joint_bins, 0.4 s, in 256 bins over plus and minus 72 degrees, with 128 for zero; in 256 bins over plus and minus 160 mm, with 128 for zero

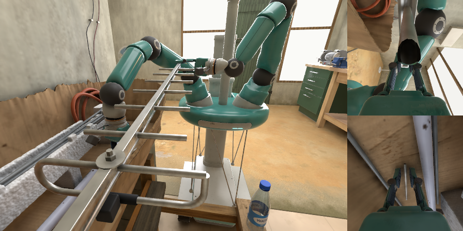R joints 19 50 68 -23 54 8, 587 -394 761, 4 -1 -100, -25 -97 0, 21. L joints -38 35 126 107 64 -63, 284 -233 1054, -22 -97 2, 6 0 100, 18. Torso joints 462. Camera 1027 -123 1117, -91 -16 -37, -17 98 -1

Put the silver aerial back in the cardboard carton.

126 123 127 129 134 127 65 128 128 128 128 128 128 1 128
